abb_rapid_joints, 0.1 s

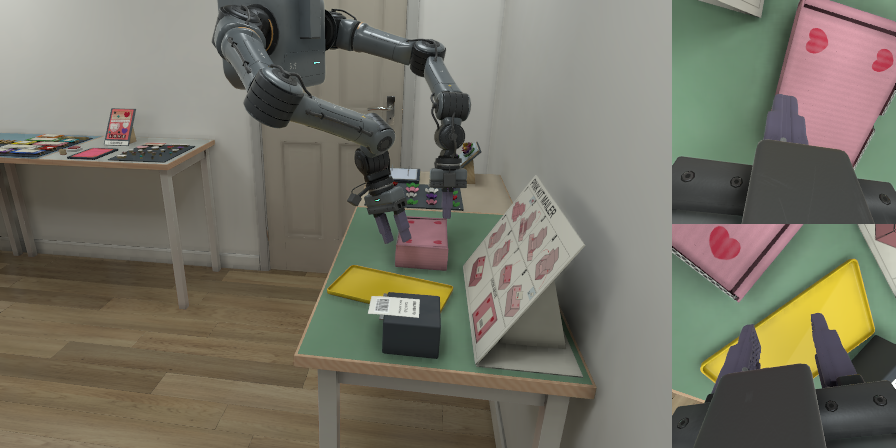R joints 65 43 -99 107 -57 -44 71, 455 -195 106, 37 -3 -93, 89 -29 36, 50. L joints 78 6 -107 68 -57 -4 81, 535 -22 123, 9 -18 -98, -94 -35 -2, 0. Torso joints 649. Base. Camera 846 -1294 605, -42 83 -37, 89 45 -1
T_ROB_R: MoveAbsJ [64.8,43.4,-98.9,107.0,-56.9,-44.0,70.5], vmax, fine, tool0;
T_ROB_R: g_MoveTo 49.9;
T_ROB_L: MoveAbsJ [77.6,6.5,-106.9,67.6,-56.9,-4.1,81.5], vmax, fine, tool0;
T_ROB_L: g_MoveTo 0.0;
Set_torso [648.6];
Set_base [0.0,0.0,0.0];

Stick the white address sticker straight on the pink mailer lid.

T_ROB_R: MoveAbsJ [63.5,52.8,-104.5,111.8,-36.2,-51.2,52.1], vmax, fine, tool0;
T_ROB_R: g_MoveTo 32.0;
T_ROB_L: MoveAbsJ [78.9,3.5,-106.3,67.7,-62.0,-3.2,83.4], vmax, fine, tool0;
